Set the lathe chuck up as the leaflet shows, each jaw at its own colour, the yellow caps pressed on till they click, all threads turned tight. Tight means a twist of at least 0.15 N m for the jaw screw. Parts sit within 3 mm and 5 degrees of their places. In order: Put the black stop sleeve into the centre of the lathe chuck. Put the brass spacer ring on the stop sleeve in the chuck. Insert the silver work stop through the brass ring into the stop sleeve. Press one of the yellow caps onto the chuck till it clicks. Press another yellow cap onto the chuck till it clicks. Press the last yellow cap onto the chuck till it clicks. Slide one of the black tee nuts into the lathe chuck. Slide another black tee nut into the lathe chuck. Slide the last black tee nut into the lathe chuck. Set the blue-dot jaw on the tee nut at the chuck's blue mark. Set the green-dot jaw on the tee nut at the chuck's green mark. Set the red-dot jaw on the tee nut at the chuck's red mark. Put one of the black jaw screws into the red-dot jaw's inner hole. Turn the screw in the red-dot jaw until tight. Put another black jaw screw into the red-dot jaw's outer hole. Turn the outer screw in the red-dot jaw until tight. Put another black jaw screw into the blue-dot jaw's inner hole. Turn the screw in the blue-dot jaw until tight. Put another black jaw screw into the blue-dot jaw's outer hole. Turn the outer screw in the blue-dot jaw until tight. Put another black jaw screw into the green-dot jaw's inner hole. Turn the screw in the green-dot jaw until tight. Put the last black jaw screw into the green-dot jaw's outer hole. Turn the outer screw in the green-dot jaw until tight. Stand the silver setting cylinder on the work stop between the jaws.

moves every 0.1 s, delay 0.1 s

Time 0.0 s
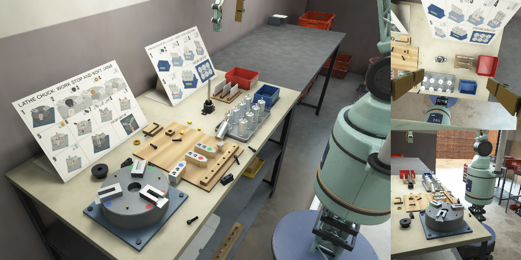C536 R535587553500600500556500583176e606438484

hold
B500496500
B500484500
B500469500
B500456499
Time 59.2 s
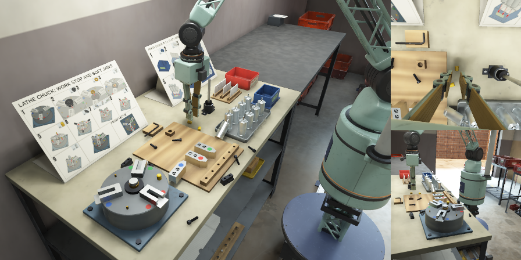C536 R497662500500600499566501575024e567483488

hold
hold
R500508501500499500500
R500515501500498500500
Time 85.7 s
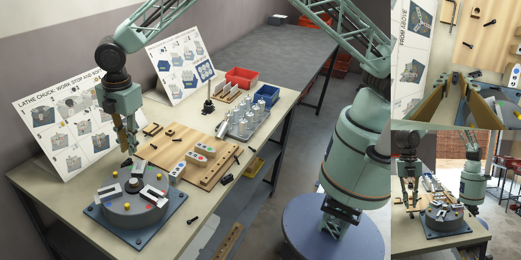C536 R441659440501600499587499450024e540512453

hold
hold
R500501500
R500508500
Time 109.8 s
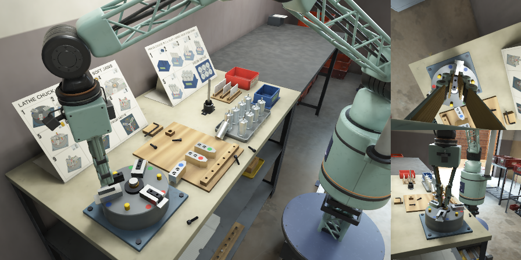C536 R437636380503600501454500589012e543520421

R461504485499502503500
R471514489499502503500
R481524493
R491528496
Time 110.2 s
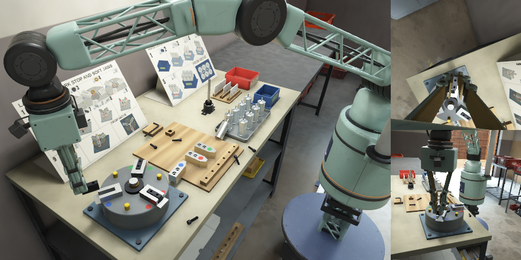C536 R422640374501600500456500590012e531545416

R497523498
R500513499
hold
hold
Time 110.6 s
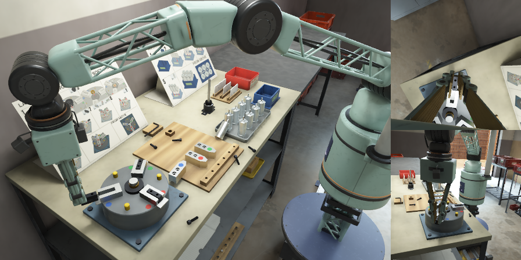C536 R421647374500600500456500590012e530546416

R500500500
hold
hold
hold
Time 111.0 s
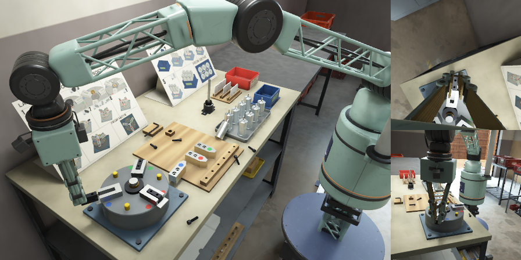C536 R421647374500600500456500590012e530546416

R500500500
R500502499
R500503499
R501503500
R502501501
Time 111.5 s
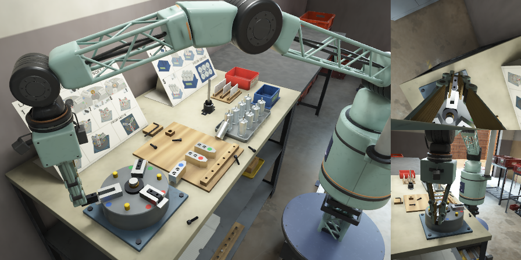C536 R421648374500600500456500590012e530547416

R503501502
R504501502
R505501503
R505501503
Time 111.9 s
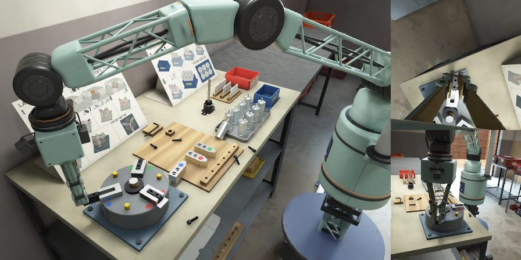C536 R423648375500600500456500590012e531543417

R505501502
R503501501
hold
hold
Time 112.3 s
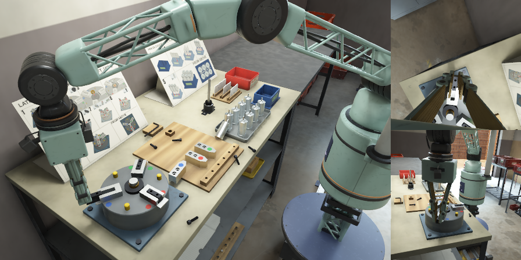C536 R424648375500600500456500590012e532541417

hold
R504501502
R509501504
R511500505
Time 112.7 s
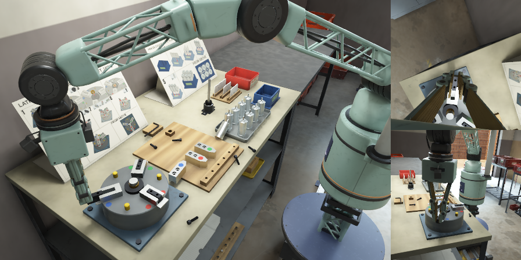C536 R426648376500600500456500590012e533539418

R509501505500500500510
R506501503500500500506
hold
hold
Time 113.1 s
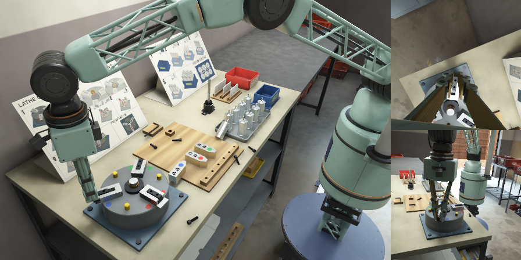C536 R428648377499600500456500590021e535534419

R498499499
R494498497
R490498496
R490499495
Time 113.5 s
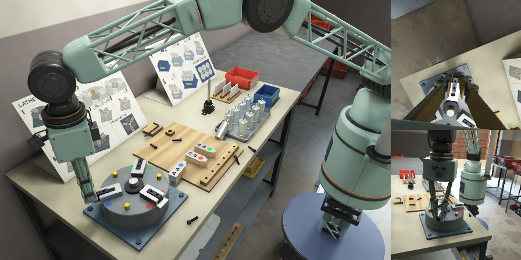C536 R427647377500600500456500590019e535535418

R492500496
R495499497500500500500
hold
hold
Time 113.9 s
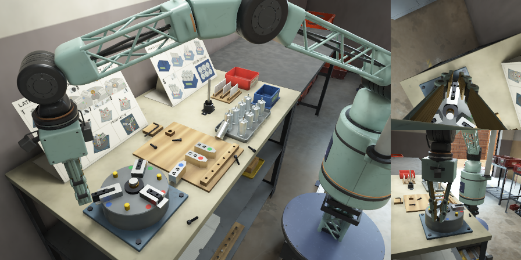C536 R424647375500600500456500590019e532541417

R500500500500500500481
hold
hold
hold
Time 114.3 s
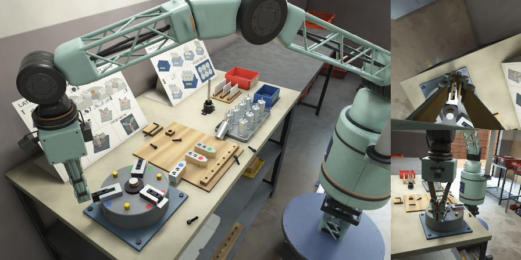C536 R424647375500600500456500590000e532542417

R501500501
R505500503
R510500505
R512499505
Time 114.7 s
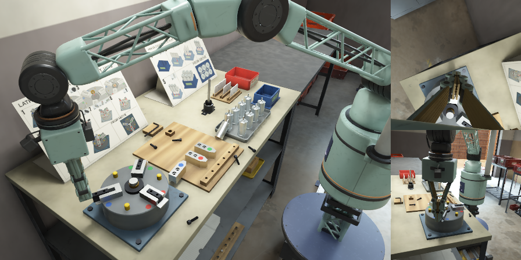C536 R426647376500600500456500590000e534538418

R511499505
R507499504
hold
R501500500
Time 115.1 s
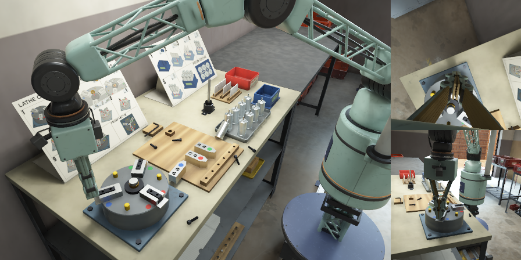C536 R429647378500600500456500590000e536533419

hold
R501498500
R502491502500499500500
R506483505500497500536
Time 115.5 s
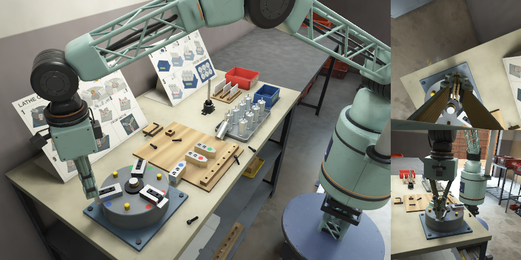C536 R429646378500600500456500590000e536532419

R520479516500493500500
R533482525500490500500
R544487533500487500500
R549491536500486499500
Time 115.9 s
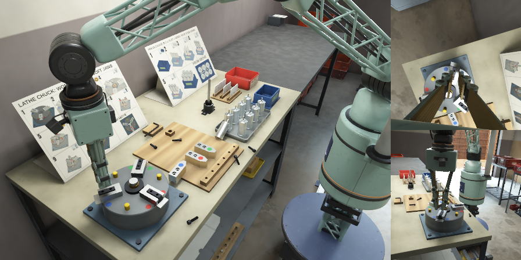C536 R439640385499600500446500584024e542520423

R551495538501485498500
R551497538501485498500
R552499538501485498500
R551502538501485498500
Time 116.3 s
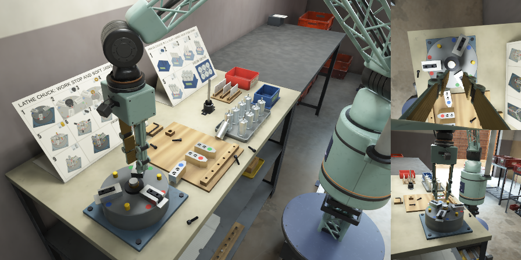C536 R463638403498600499427499569042e561493435

R549510537501485497500
R546520534502485497500
R537528528502487497500
R527530521501490498500
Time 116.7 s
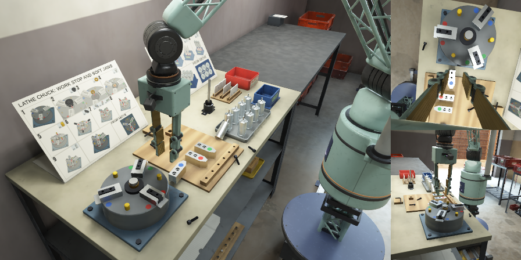C536 R481645417498600499414499552042e569483442

R514528512
R506521504
R501511500501500498500
hold
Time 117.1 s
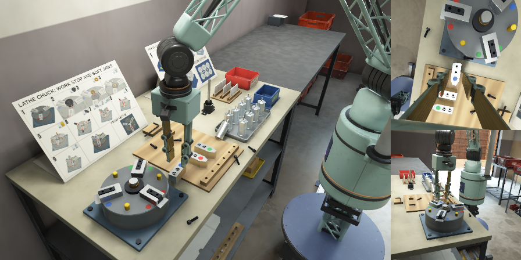C536 R485654420500600499412500548042e566486442

hold
hold
hold
R499508500
R499515500
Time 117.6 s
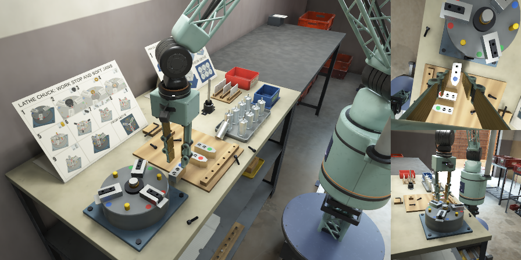C536 R485654420500600500412500548042e565487442

R500519500
R500516500
R500513500
R500511500
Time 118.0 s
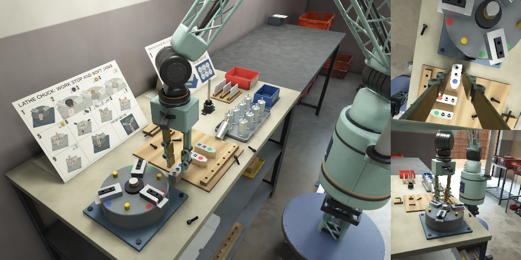C536 R485661420500600500412500548042e562490441

R501506500
R500502500500500500475
R500500500
hold
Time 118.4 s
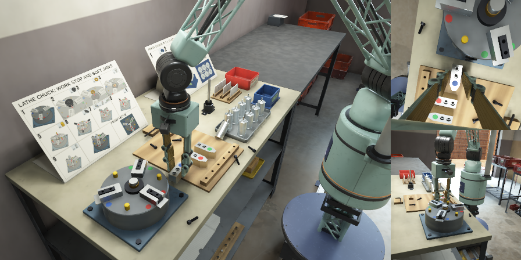C536 R485664420500600500412500548042e561491441

hold
hold
hold
R500498500
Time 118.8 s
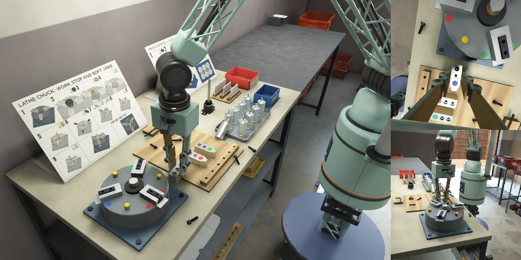C536 R485664420500600500412500548030e561491441

R500488500
R500475500
R500456500500501501500
R498444499500502500500
